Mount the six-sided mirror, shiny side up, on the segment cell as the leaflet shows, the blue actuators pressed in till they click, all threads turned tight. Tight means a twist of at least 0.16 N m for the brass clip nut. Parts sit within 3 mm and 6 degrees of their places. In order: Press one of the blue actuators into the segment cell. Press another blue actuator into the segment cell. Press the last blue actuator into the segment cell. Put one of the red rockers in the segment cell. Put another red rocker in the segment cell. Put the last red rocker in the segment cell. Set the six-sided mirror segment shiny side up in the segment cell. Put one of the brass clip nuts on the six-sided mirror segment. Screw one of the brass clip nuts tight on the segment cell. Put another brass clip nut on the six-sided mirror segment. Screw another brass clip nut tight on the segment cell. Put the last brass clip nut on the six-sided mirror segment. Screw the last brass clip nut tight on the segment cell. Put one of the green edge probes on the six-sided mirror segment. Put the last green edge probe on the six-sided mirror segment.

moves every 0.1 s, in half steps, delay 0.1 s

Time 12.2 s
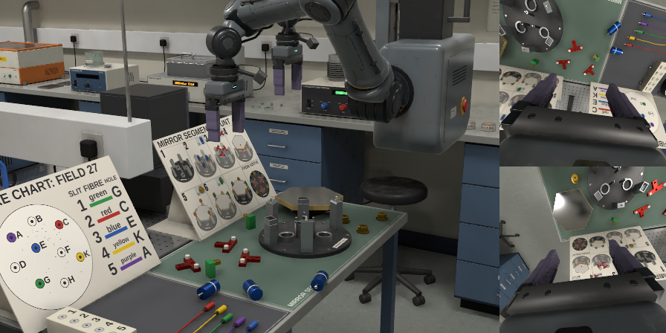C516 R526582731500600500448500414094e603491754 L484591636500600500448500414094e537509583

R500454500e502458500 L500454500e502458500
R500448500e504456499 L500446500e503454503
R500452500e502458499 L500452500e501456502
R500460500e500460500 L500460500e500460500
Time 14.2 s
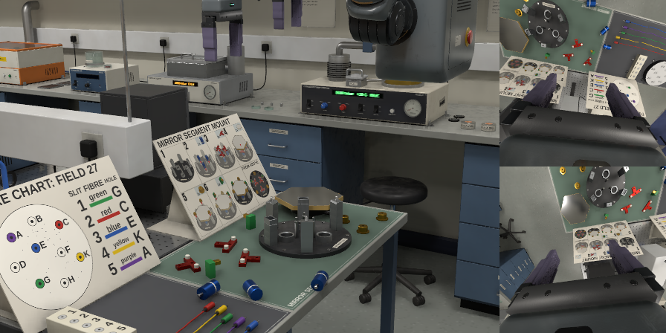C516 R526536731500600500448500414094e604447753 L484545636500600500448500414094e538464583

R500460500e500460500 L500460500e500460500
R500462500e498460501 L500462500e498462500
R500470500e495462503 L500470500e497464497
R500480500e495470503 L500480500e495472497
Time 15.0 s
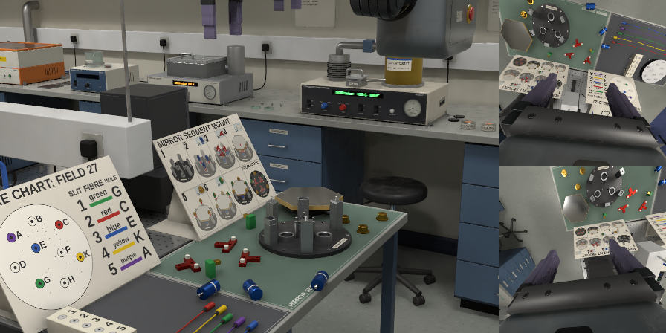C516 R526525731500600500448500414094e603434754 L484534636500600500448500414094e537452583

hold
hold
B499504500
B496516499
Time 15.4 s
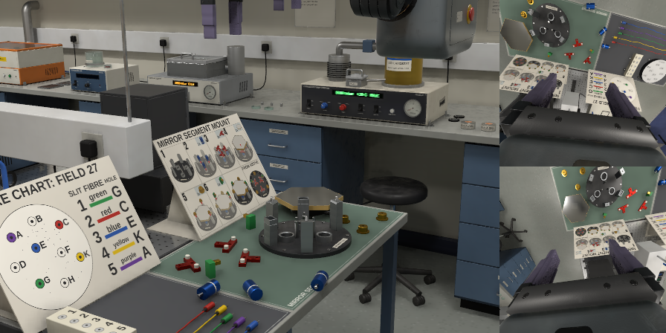C516 R526525731500600500448500414094e603434754 L484534636500600500448500414094e537452583

B493531499
B490543498
B488551498
B487555498
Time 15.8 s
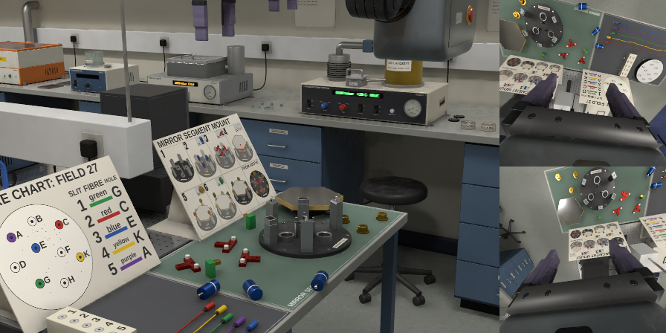C516 R522525717500600500448500415094e600434742 L480534622500600500448500415094e533452571

B488554498
B489547498
B492537498
B495523499
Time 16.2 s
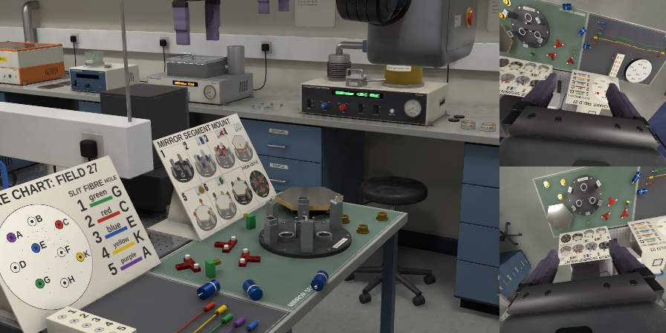C516 R515525695500600500448500415094e593434720 L472534601500600500447500415094e525452549

B498509500
hold
hold
hold
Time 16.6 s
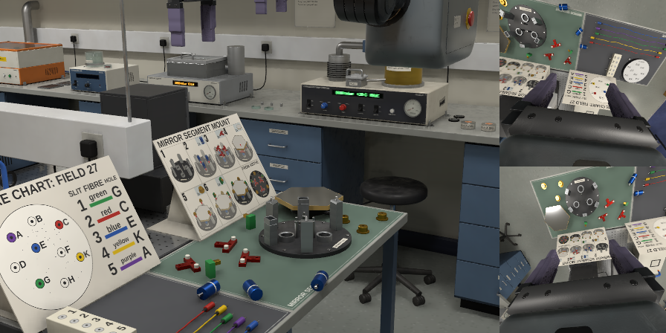C516 R513525692500600500447500415094e591434714 L471534598500600500447500415094e523452543

hold
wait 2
R498504500498502500500
R497512497498506500500
R495520495496510501500
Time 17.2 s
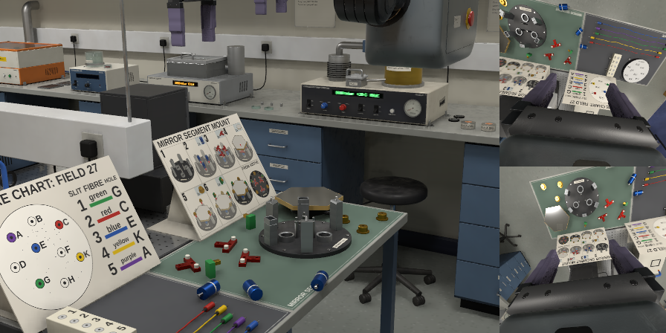C516 R513525692500600499446499416094e591434715 L471534598500600500447500415094e523452544

R494526492492512500500
R490534489490516500500
R489540487490522500500
R489546485488526499500
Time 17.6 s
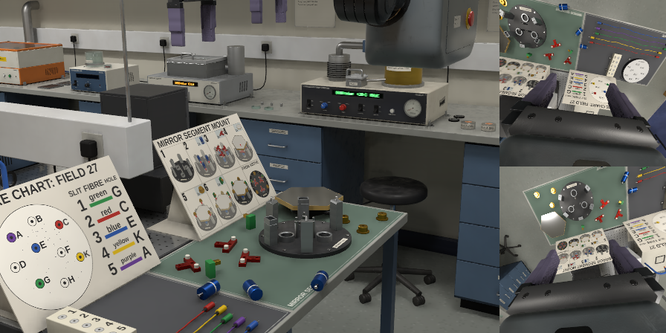C516 R511532690500600494437495422094e587437719 L471534598500600500447500415094e523452544

R490552481484528498500
R491558479482532498500
R491562475480538497500e463552561
R492564473479542495500e462560565
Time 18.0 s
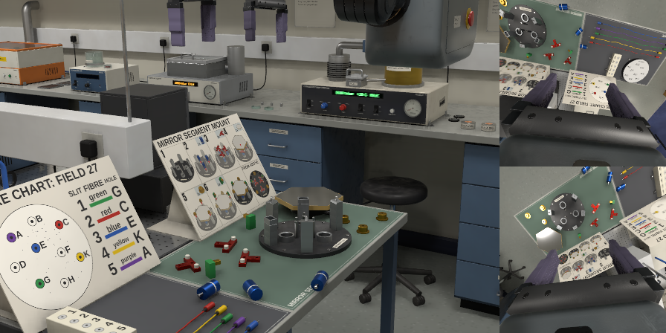C516 R509544686499598482421488440094e579444728 L471534598500600500447500415094e523452544

R492564471477546492500e463566561
R495566470476550490500e465572560
R499568469476552488500e469580560
R501568469475554484500e474588559
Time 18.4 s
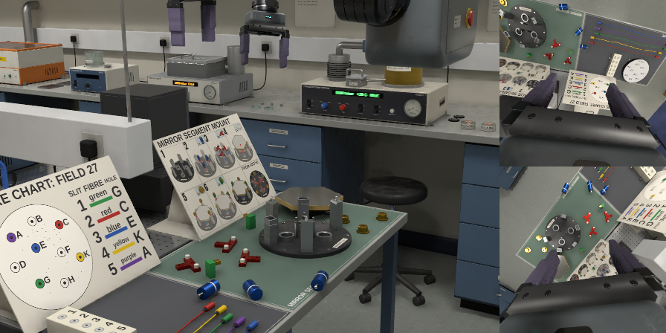C516 R508559679496594466404486475094e571459742 L471534598500600500447500415094e523452544

R501568469474558481500e478594557
R503566470474562479500e485598554
R507564471473562477500e492602552
R508564475473562475500e499604547
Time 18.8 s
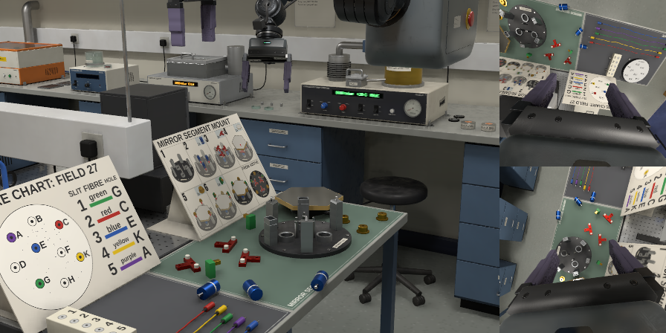C516 R508574672490587451402501521094e566479754 L471534598500600500447500415094e523452544

R509562478474564471500e505602540
R513560480476564470500e509602531
R516560485476564470500e519600531
R517560490477562468500e525600526
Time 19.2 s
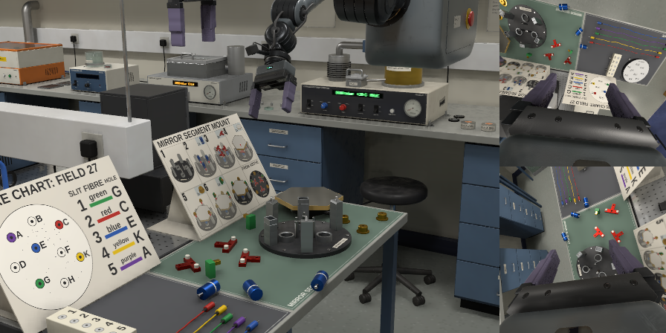C516 R511587668482579442426528561094e566502763 L471534598500600500447500415094e523452544

R520558492479560468500e530596521
R522554495481558469500e533588516
R523552497481556469500e536578513
R525552500483552469500e537572509
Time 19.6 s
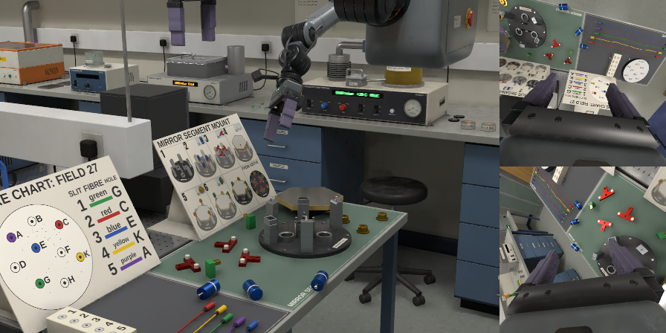C516 R515600666474575440470553579094e572522768 L471534598500600500447500415094e523452544

R527548500486548472500e536566504
R526544502488544474500e536560503
R526540504489540477500e534552502
R523534506491536479500e533542502
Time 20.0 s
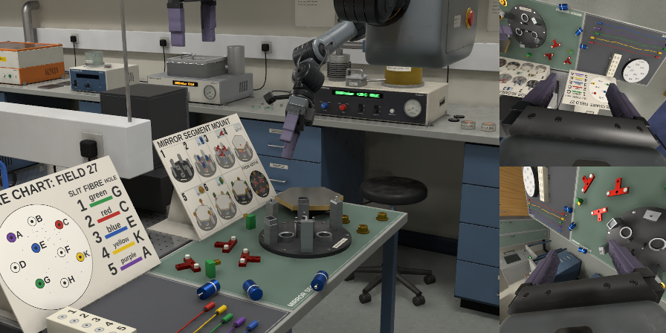C516 R521610667468575442511564576094e580537769 L471534598500600500447500415094e523452544

R521530505492530482500e529536499
R520526503494524484500e523528499
R516520502495518486500e517522498
R512514503498514491500
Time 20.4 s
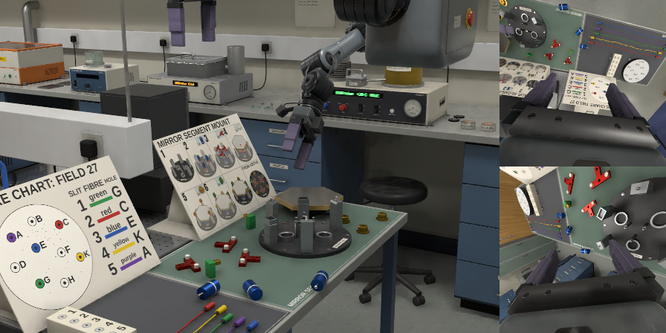C516 R526616667466576445535565567094e587545769 L471534598500600500447500415094e523452544

R506508501499508496500
hold
hold
hold
hold
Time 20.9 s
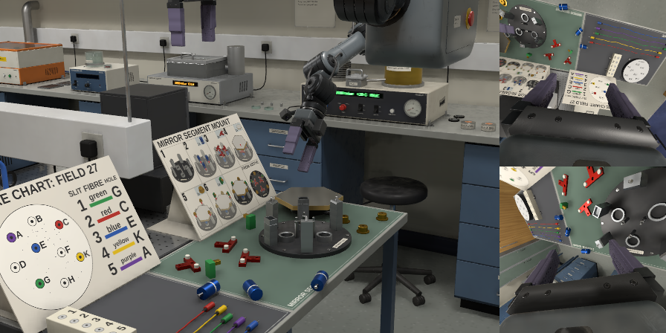C516 R527618668466577446541564565094e589547769 L471534598500600500447500415094e523452544

L499504496500502500500
L496510491502506500500
L495516486502510500500
L496520483502512500500
L495526478502516500500
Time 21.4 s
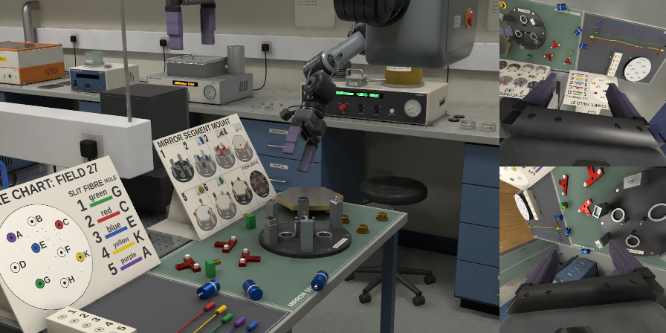C516 R527618668466577446541564565094e588547769 L470536596500600501444501417094e523453542

L494534474504520501500
L494542472504524501500
L496548472504528501500e495536470
L499554471504532501500e493542468
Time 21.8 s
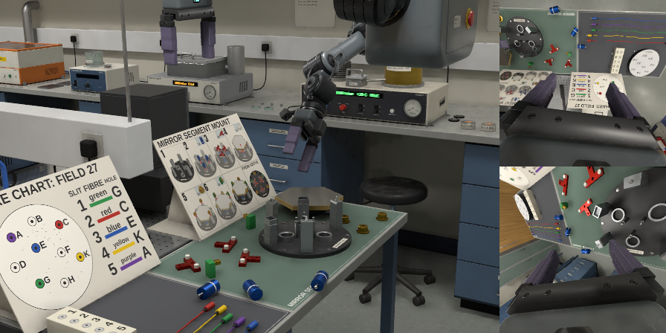C516 R527618668466577446541564565094e588547769 L469543590500600503432502427094e523458537

L503562472504534501500e493546468
L506570475504538501500e493550468
L511576480504544501500e491554469
L516580485504548501500e489558471
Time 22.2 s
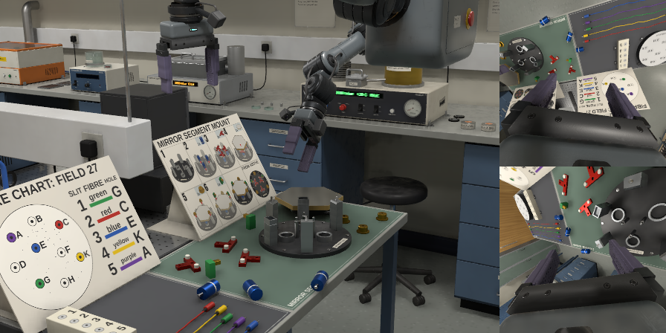C516 R527618668466577446541564565094e588547769 L469557584501600507415504447094e521469530

L521586491506552501500e488562472
L527592498506556501500e485566476
L534594506506560501500e482572481
L539594516506564501500e481572485
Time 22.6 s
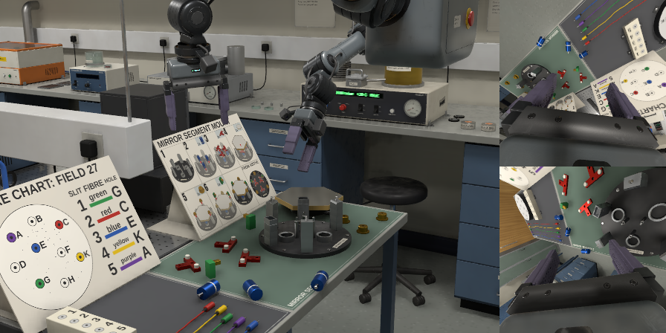C516 R527618668466577446541564565094e588547769 L474576582504599510401505485094e518482524

L546592523506568501500e478570491
L550590530507572504500e476572496
R500500502 L557588536509576504500e477574501
L562584542509580504500e474574506
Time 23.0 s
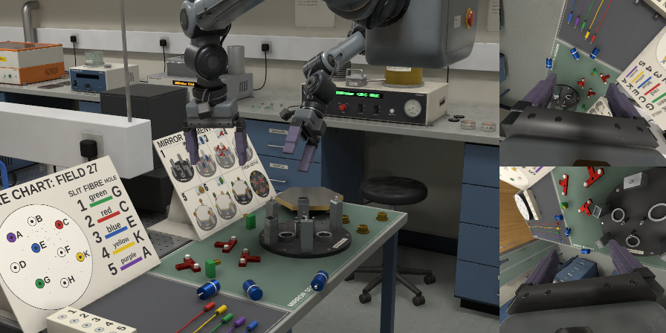C516 R527618668466577446541564565094e588547769 L483597587509599512407504536094e513498522

L566578544509582504500e468570515
L569570547509584506500
L571564548509584506500
L571556546509586506500e466564531
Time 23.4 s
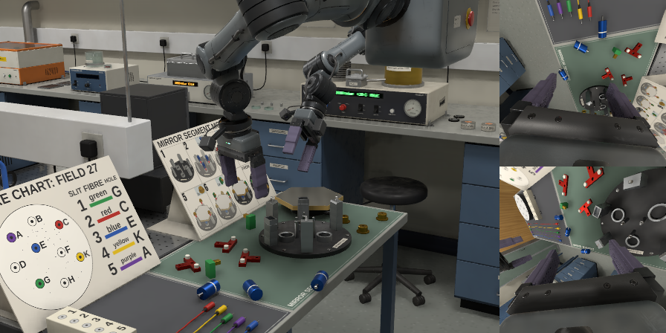C516 R527618668466577446541564565094e589547769 L496612596513598513439498579094e507514525

L572548544510588509500e465550537
L567540539510588509500e466546537
L569536531508588508500e467546542
L566532526508586508500e468540546
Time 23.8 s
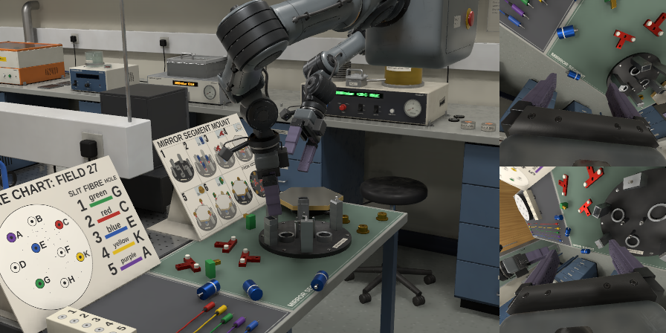C516 R527618668466577446541564565094e589547769 L511624606515598510501489599094e499527532

L557524522508584510500e468532546
L552520514506582510500e468528548
L549516510506580510500e470524548
L542514504504576509500e473520545
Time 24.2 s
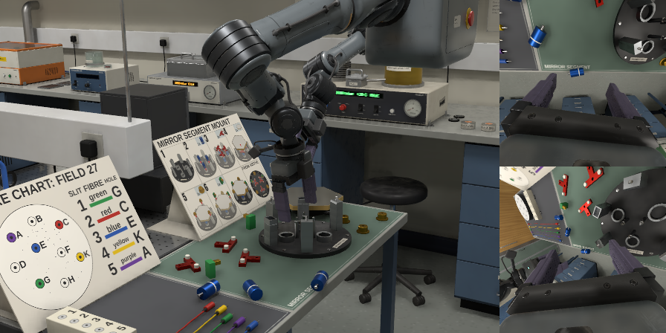C516 R527618668466577446541564565094e589547769 L526631611513599506568487572094e492535543

L535512500504572509500e477516544
L530508497502566509500e478512542
L524506493502562509500e480508540
L518504492500558508500e479506536
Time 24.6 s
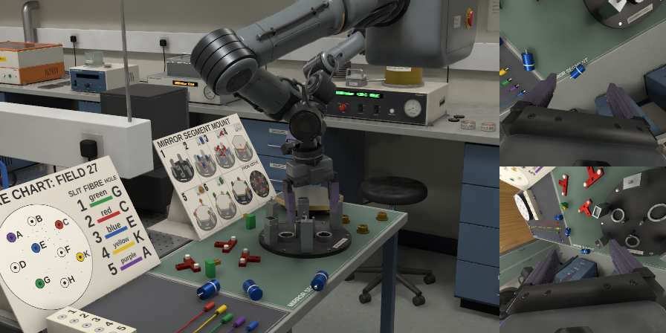C516 R527618668466577446541564565094e589547769 L534634612508600503597491524094e487538552

L514504491501550506500e484502531
L510502492501544506500e487500528
L506502491499538506500e490504526
L506502493499530504500e491500522
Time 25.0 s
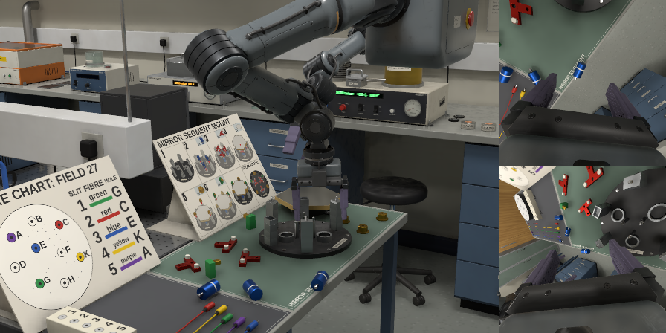C516 R527618668466577446541564565094e589547769 L537634610503600501599497485094e483539560

L503500495499524504500
L501500494499516504500
L503500497500510502500
hold
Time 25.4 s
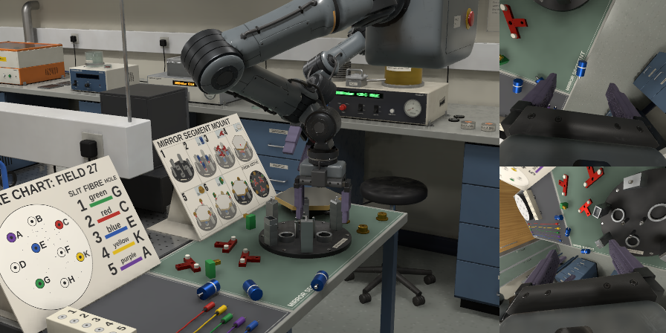C516 R527618668466577446541564565094e589547769 L538634609500600500594500467094e482539563

hold
L498514500500500500460
L498532501500500500460e518518477
L500554502500500500460e523528475
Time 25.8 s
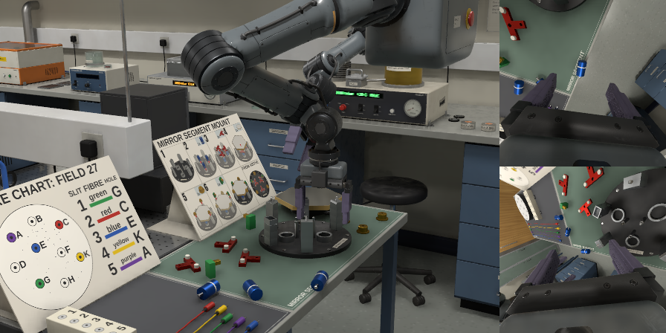C516 R527618668466577446541564565094e589547769 L538636608500600500593500464094e482540563

L498572500e520528484
L496578501500500500464
L496576501
L499558504
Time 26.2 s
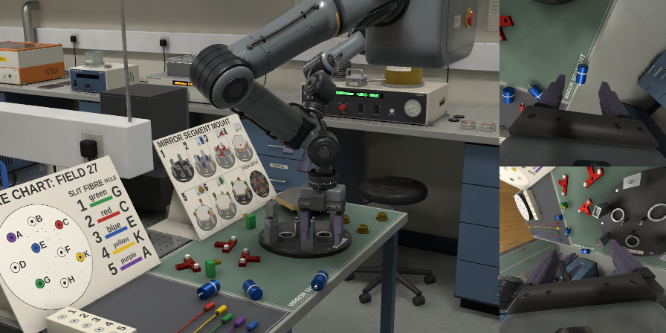C516 R527618668466577446541564565094e589547769 L538650609500600499593500464057e486547561

L500538502e512518495
L498518500
hold
R500500500
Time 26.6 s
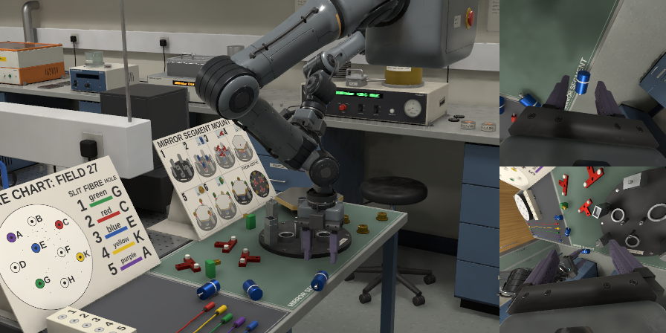C516 R527618668466577446541564565094e589547769 L538660609500600499593500464050e488551561

hold
R500500498500500500460 L500502500
R490502489500500500460 L500514500
R479506476500500500460 L502528500
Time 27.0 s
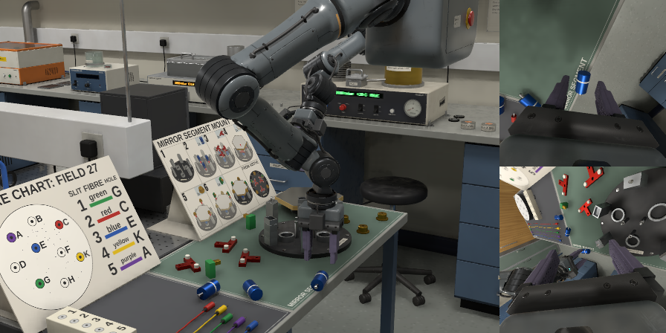C516 R526618668466577446541564565094e589547769 L537660609500600500593500464050e488551561

R462508460500500500460 L502544499
R449512447500500500472 L502554499
R445514440 L500548498502498500500
R448512440 L500534500502498500460e512518501
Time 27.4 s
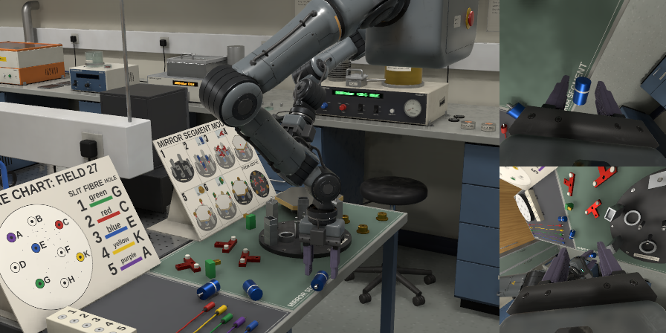C516 R517620658466577446540564565048e579551762 L538670609500600500594500465050e489555563

R459508455 L500518498500500500460e510512494
R472506471 L500506500500500500460
R487504487
hold
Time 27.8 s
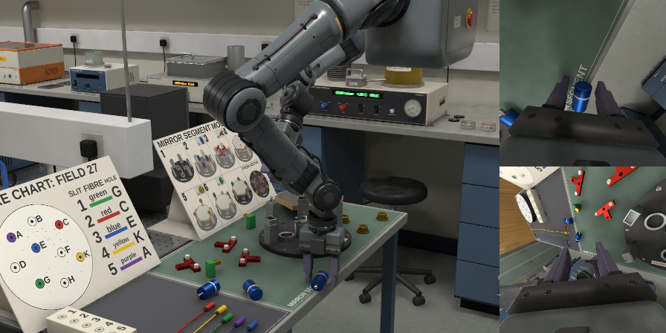C516 R509622649466577446541564565048e570554752 L538674609500600500594500465043e491558563

L502500500500500500464
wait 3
L500500500
L500496500
L500478500
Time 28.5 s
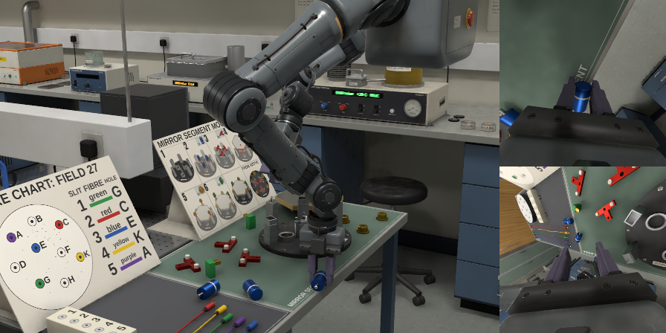C516 R509622649466577446541564565048e569554752 L538674609500600500594500465029e491558563

L498458501500498498500
L495440503503490497500
L489428510505476495500
L482438516508456492500
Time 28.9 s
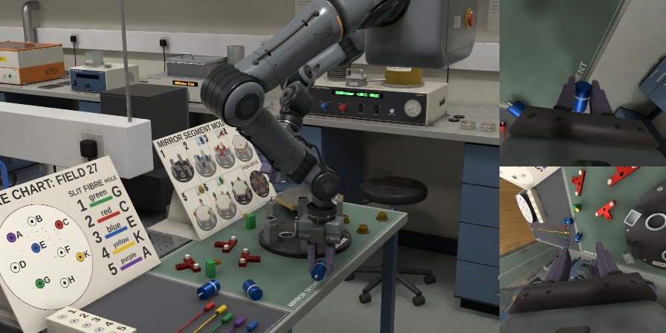C516 R509622649466577446541564565048e569554752 L538665609501600501595499468029e490553559

L476456525513438487500
L470470530515424481500
L465478533514416477500
L463482534513414472500
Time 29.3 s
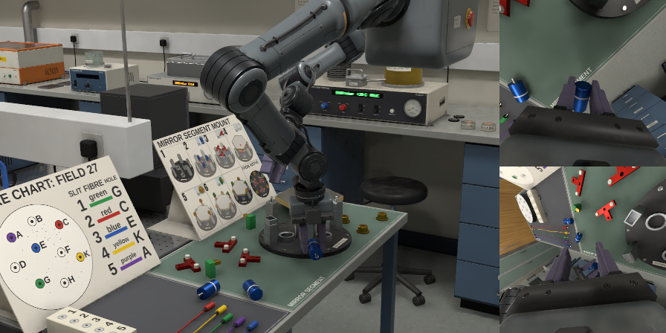C516 R509622649466577446541564565048e569554752 L533655614508599512599490512029e492545549

L463482534512414468500e508474475
L463480534509414463500e504476482
R498500500 L461480536505414460500
L463480534502416455500
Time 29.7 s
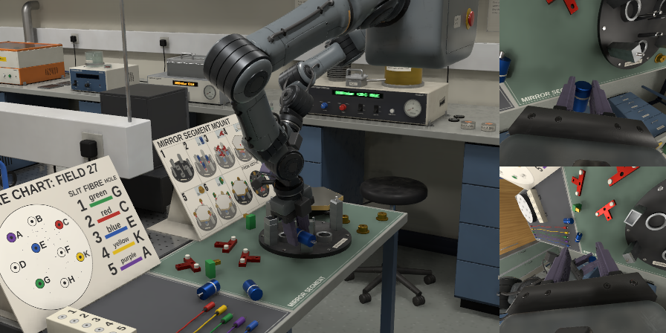C516 R509622649466577446541564565048e569554752 L525651622519594529566466567029e493539543

L465480533501418453500
L463478532499422451500
L463478532496424446500
L463480532495426441500
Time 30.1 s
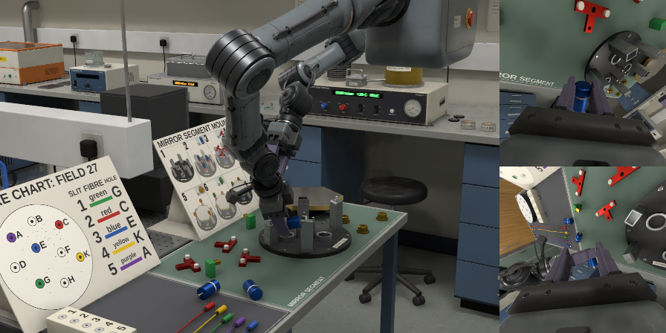C516 R509622649466577446541564565048e569554752 L518647628527587542509454588029e495538541

L463480534494428439500
L463478532491432436500
L466478531488438438500e493506511
L471482526490452448500e493504511
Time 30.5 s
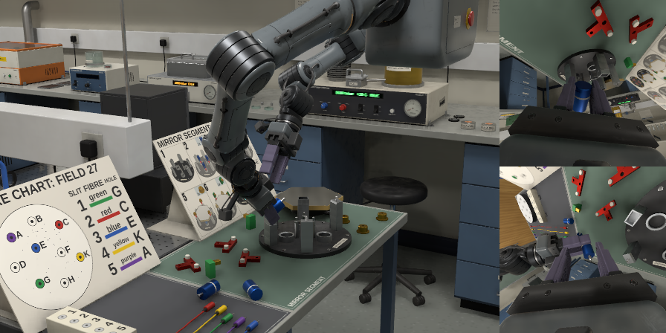C516 R509622649466577446541564565048e569554752 L510642636536574557443470576029e494539542

L479488518495466462500
L490494508497482479500
hold
hold
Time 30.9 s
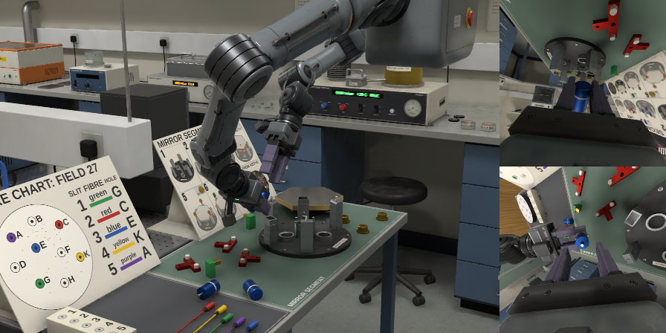C516 R509622649466577446541564565048e569554752 L504639640541565565416499554029e494540543

hold
R494510492
R485522484
R479534475
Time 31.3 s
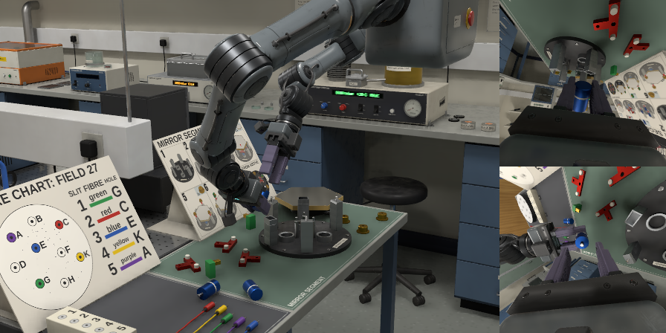C516 R509623648466577446541564565048e569554751 L504639641541565565415500553029e494540543

R479544468
R484540472
R488528481500502500460
R492514492500502500460
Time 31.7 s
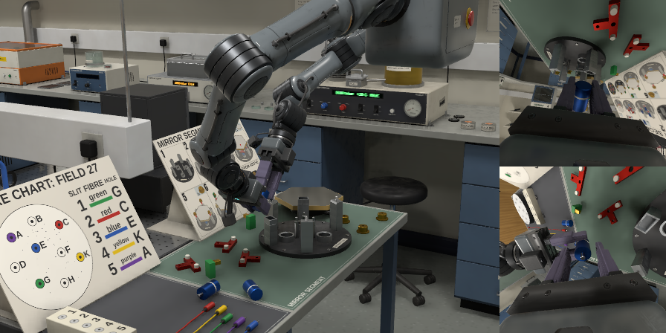C516 R504631642466577445541564565048e566559743 L504639640541565565415500553029e494540543

R497504497500500500460
hold
R500500500500500500460
hold
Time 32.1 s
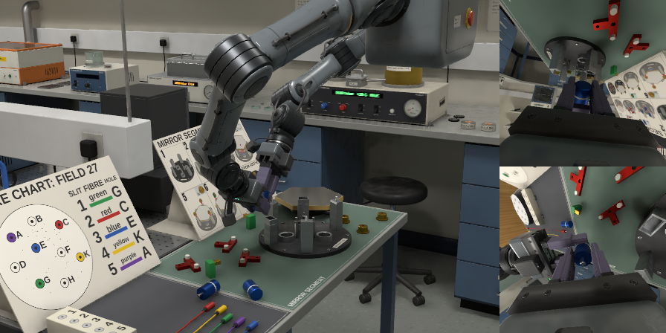C516 R503633641466577446541564565030e565560742 L504639640541565565415500553029e494540543

L500500500500500500515
hold
hold
hold
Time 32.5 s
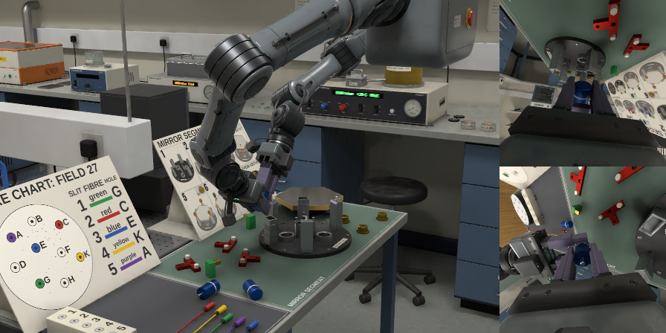C516 R503633641466577446541564565029e565560741 L504639640541564565415500553038e494540543

R500498500
hold
R501496502 L498498500
R506490510500502498500 L494490490
R513484522501506494500 L489482479
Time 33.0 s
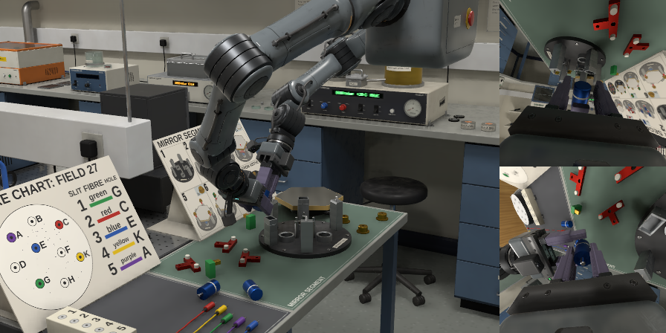C516 R504633642466577446541564565029e565560742 L504638640541564565415500553044e494540543

R526484545503520480500e509482531 L480478462494496499500
R543488570506536465500 L478480447486492499500
R553498587511552453500 L482496436474484498500
R560506594516562448500 L488518429462476497506
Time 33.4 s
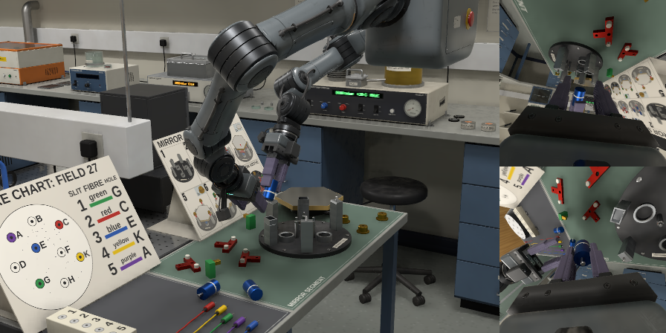C516 R511630653471585455565552556029e568557748 L500634631538569561413505549044e496534538

R563510599520570449500 L494542422451466499500
R562510603525574455500e494480509 L498558415442458501500
R563512599526572459500e475452510 L502562412441452505500
R556514592527568465500e461434507 L500562414442448509500
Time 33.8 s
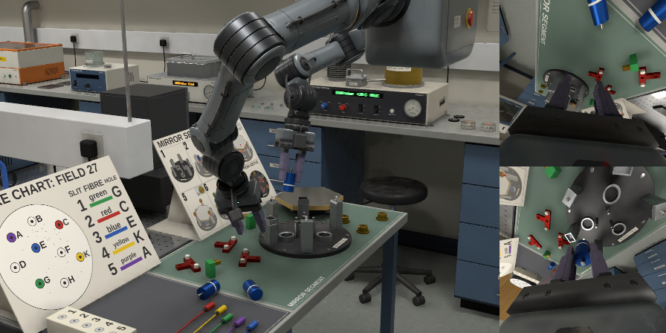C516 R525632675486597480597517517029e569554752 L499644613525589539403519518048e499530534

R546524575524556475500e463442499 L500562412445446514500
R534538555520540484500e473464494 L502558414451448517500
R522556530513524491500e486498489 L502544433461458515500
R509566513e499524485 L501530453474470512500
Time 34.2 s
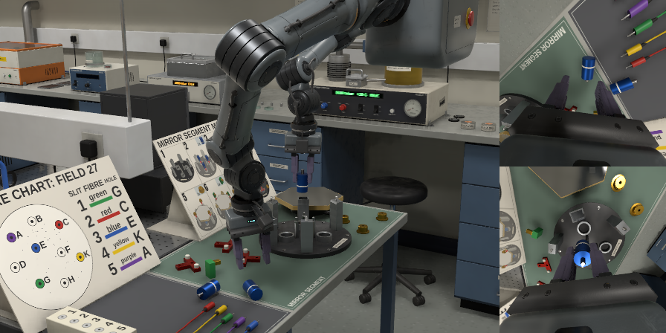C516 R533639689499600499598501481029e563543752 L499657594505600508404507474050e499533535

R503572505500502498500e508534485 L499514477486486509500
R500570500e514544485 L502504492495496503500
R500558500e515540487
R500540500 L500500500
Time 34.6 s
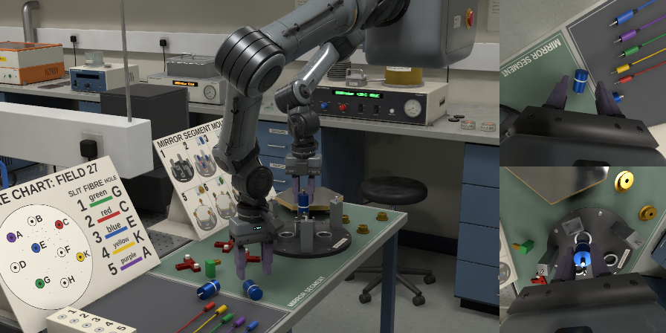C516 R534654690500600500598500479029e564550749 L499659590500600500407500464050e499536536

R498518501
R500506500
hold
hold
